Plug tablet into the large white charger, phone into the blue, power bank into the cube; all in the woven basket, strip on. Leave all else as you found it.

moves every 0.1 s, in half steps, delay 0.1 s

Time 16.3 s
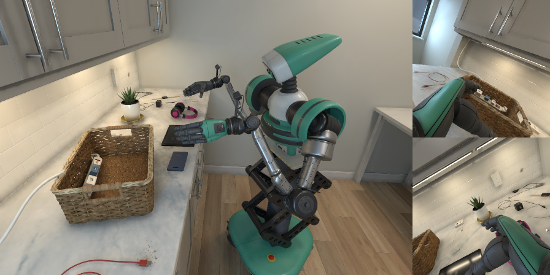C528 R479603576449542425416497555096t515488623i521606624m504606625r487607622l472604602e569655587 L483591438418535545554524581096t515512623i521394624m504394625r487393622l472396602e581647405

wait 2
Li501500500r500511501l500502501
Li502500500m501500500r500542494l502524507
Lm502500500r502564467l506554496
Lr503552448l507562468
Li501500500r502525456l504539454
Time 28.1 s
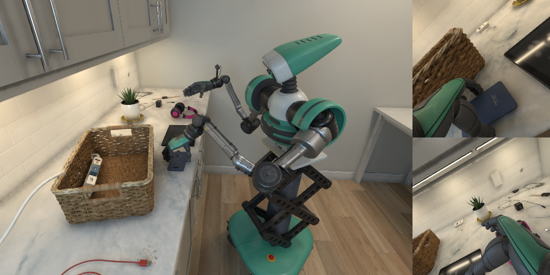C528 R479603576449542425416497554096t515488623i521606624m504606625r487607622l472604602e569655587 L467643466499600500600501494076t515500624i524410626m506409625r490460566l479461560e551625411

Lt500494501i500504500m500505501
Lt500494501i500504500m500505501
Lt500494500i500504500m500505500
Lt500496500i500499500m500505500
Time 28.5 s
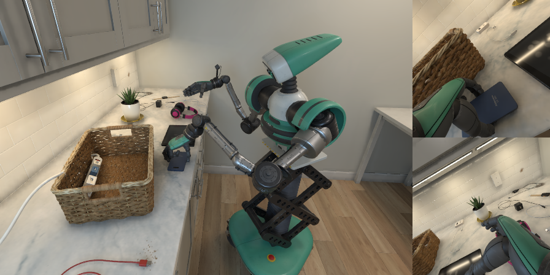C528 R479603576449542425416497554096t515488623i521606624m504606625r487607622l472604602e569655587 L467643466499600500600501494069t515497625i524413625m506413625r490460566l479461560e551625411

Lt500501500i500499500m501500500
Lt501491501i500504500m500504500r500500499l500500499
Lt501481500i499510500m500509499r500500497l501500497
Lt501473498i499513499m500512498
Lr500500497
Lt502473498i499512499m500512498r500500497l501500497
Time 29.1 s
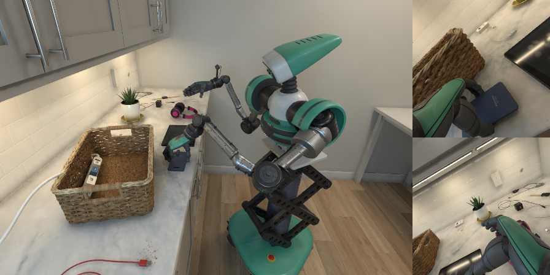C528 R479603576449542425416497554096t515488623i521606624m504606625r487607622l472604602e569655587 L468643466499600500600501494066t515496625i524415626m506415625r490460564l479461557e551625411

L499502498
Lr500500497
Lr500500497l500500498
hold
hold
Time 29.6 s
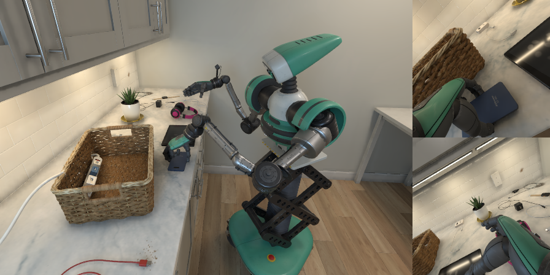C528 R479603576449542425416497554096t515488623i521606624m504606625r487607622l472604602e569655587 L468643466500600500600500494065t515496625i524415625m507415625r490460559l479461554e551625411

Lm499512498r500499498l500499498
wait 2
L500494500r500499499l500499499
L500484500
L500472500
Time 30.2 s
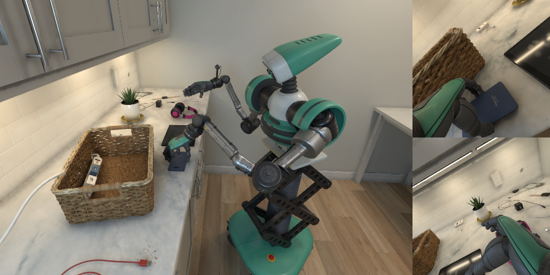C528 R479603576449542425416497554096t515488623i521606624m504606625r487607622l472604602e569655587 L468642466500600500600500494065t515496625i523415625m506415625r490459557l478459551e551624411

L501464502i500512499r499498499l500499500e492480497
L501458502
L502458499
L502474499
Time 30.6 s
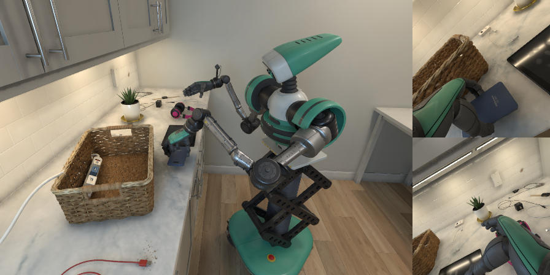C528 R479603576449542425416497554096t515488623i521606624m504606625r487607622l472604602e569655587 L468635466499600500600501494065t515496625i524415625m506415625r490457556l478458551e549621411

hold
hold
hold
R506490523504514494500 L503482501
R512480550508528485500 L504464500
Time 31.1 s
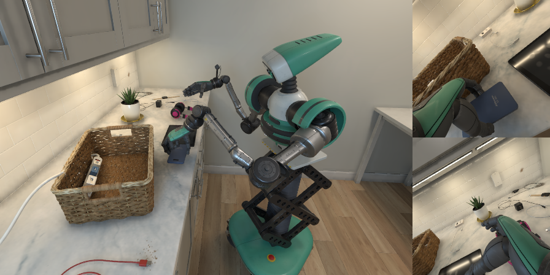C528 R479603576449542425416497554096t515488623i521606624m504606625r487607622l472604602e569655587 L468633466499600500600501494065t515496625i524415625m506415625r490457556l478458551e549620411

R514476559511532482500 L504454500
R514476558511532482500 L506456499
R512478559509534482500 L506456499
R511476557510534484500 L506456499
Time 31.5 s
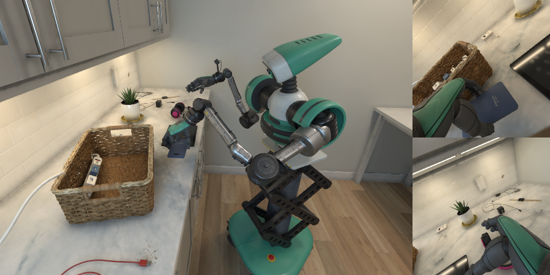C528 R481599590440555442432502573096t515488623i521606624m504606625r487607622l472604602e567646599 L469624466499600500600501494065t515496625i524415625m506415625r490457556l478458551e546615412

R511478557512532483500 L504456500
R510478559511532482500 L504456500
R510478559511534482500e495444546 L504456500
R509478558511534482500e508436549 L506458499t500474497
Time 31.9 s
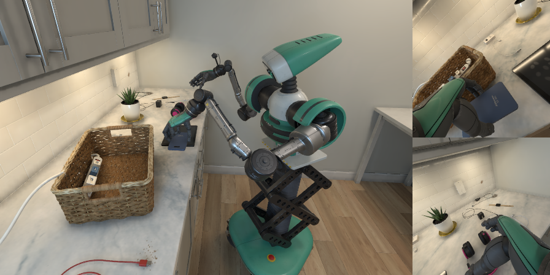C528 R483595604436567463452503588096t515488623i521606624m504606625r487607622l472604602e565636609 L470615466499600500600501494065t515496625i524415625m506415625r490457556l478458551e544611413

R510478555509532482500e510432546 L505456497
R510478555509532482500e508430540 L505456497
R508478556511532482500e500438533 L506456499
R507480554510532484500e490448522 L504460500e496466495
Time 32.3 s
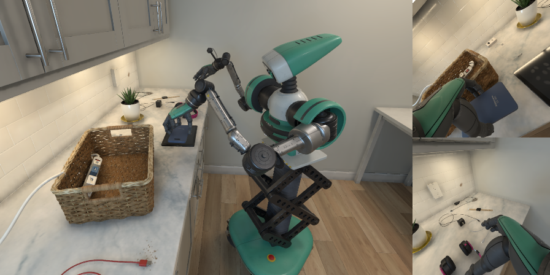C528 R485591617439577483475501597096t515488623i521606624m504606625r487607622l472604602e566622617 L471606466499600500600501494065t514496624i524415625m506415625r490457556l478458551e542606414

R504488533507520490500 L503474501e498472492
R501494513 Lt502474498
hold
hold
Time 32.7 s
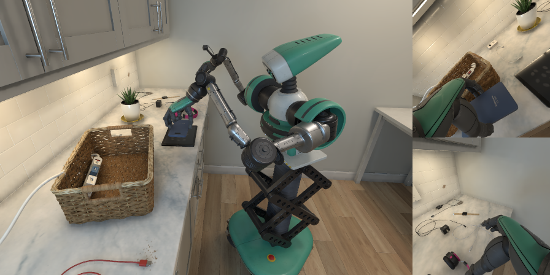C528 R486589623443582494486498599096t515488623i521606624m504606625r487607622l472604602e565618619 L471601466499600500600501494065t514496624i524415625m506415625r490457556l478458551e542602413

B501499499
B505495492
B512488478
B520479461
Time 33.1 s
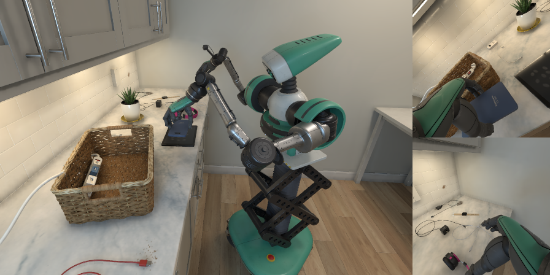C528 R487588625442581495488498599096t515488623i521606624m504606625r487607622l472604602e566618621 L470601468499600501600501493065t514496624i524415625m506415625r490457556l478458551e537602416

B527470448
B532464438
B534461433
B535461432
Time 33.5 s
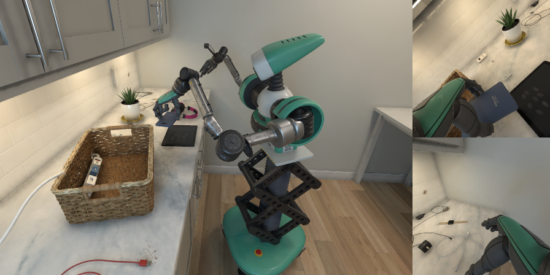C528 R492589652442582504504498600096t515488623i521606624m504606625r487607622l472604602e570618636 L450602500499600501597501477065t514496624i524415625m506415625r490457556l478458551e507602439

B533463436
B529468443
B523474454
B516482469
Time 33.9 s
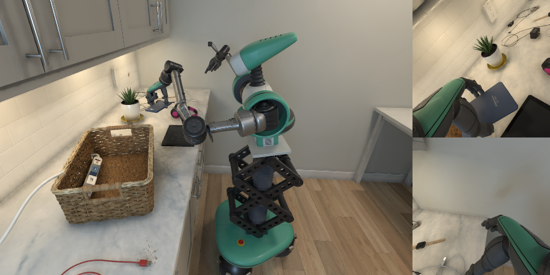C528 R502589678444582513520498598096t515488623i521606624m504606625r487607622l472604602e576618647 L436602535500600500592500461065t514496624i524415625m506415625r490457556l478458551e485602461

B508492485
Lt503474498i499512499
hold
hold
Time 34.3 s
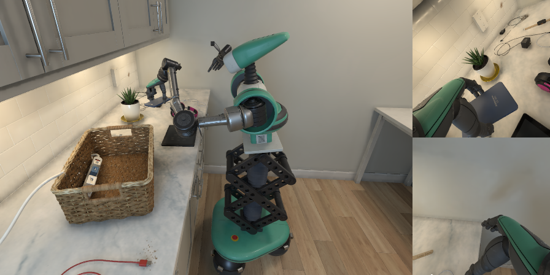C528 R507589687445582516526498597096t515488623i521606624m504606625r487607622l472604602e579618651 L433602548500600500590500456065t514496624i524415625m506415625r490457556l478458551e478602471

hold
R498504505
hold
hold
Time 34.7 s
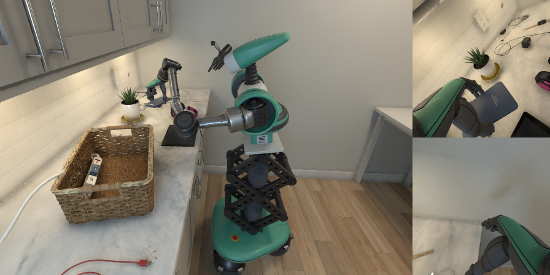C528 R507589686445582516526498597096t515488623i521606624m504606625r487607622l472604602e579618651 L433602547500600500590501456065t515496624i524415625m506415625r490457556l478458551e478602470

hold
hold
hold
L489522523500490500500e498490505
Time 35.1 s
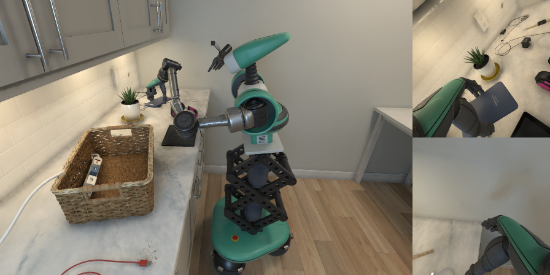C528 R508588685444582517526498597096t515488623i521606624m504606625r487607622l472604602e579618651 L433601547499600501590501456065t515496624i524415625m506415625r490457556l478458551e478602470

L478546543500480500500e496478515
L473556550498474501500t500474498e497478526
L471554551499474503500e499490540
L471554551501474502500
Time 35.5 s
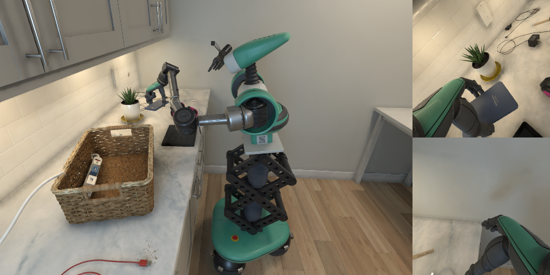C528 R508589686445582517526498597096t515488623i521606624m504606625r487607622l472604602e579618651 L429609554500600500594500467065t515496624i524415625m506415625r490457556l478458551e477599473

L472554553500474500500
L472554553500474500500
L473548552499476503500e510494564
L484530532499484503500e505490540
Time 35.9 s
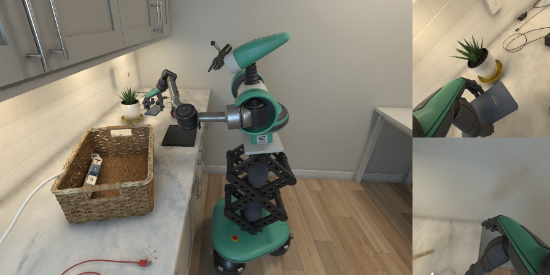C528 R507589686445582517526498597096t515488623i521606624m504606625r487607622l472604602e579618651 L422623566500600499599500487065t514496624i524415625m506415625r490457556l478458551e478599490

L494508511
hold
hold
hold
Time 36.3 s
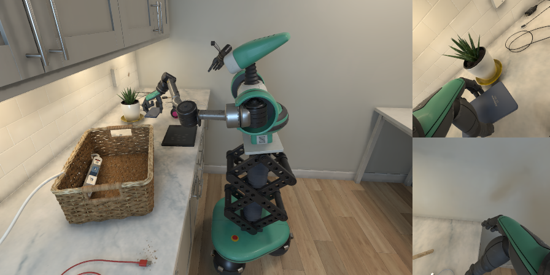C528 R507589686445582516526498597096t515488623i521606624m504606625r487607622l472604602e579618651 L421625569499600499600501492065t514496624i524415625m506415625r490457556l478458551e479599491

hold
L498534501e498502492
L496566502502500499500e500514487
L496572500e502524490
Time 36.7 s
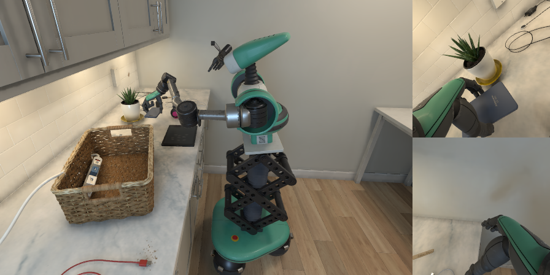C528 R508589686444582516526498597096t515488623i521606624m504606625r487607622l472604602e579618651 L421628569499600499600501492065t514496624i524415625m506415625r490457556l478458551e479599491

L500556500e502524495
L502534499
hold
hold
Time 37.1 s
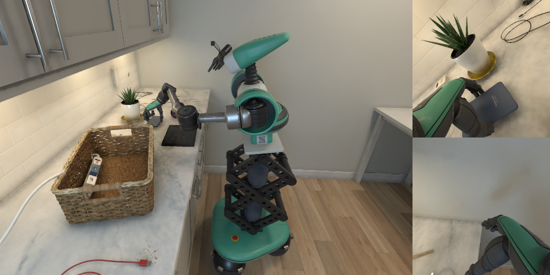C528 R507589686445582516526498597096t515488623i521606624m504606625r487607622l472604602e579618651 L420640569499600499600501492065t514496624i524415625m506415625r490457556l478458551e479603489

hold
hold
L499504498
L499510498
L500512500
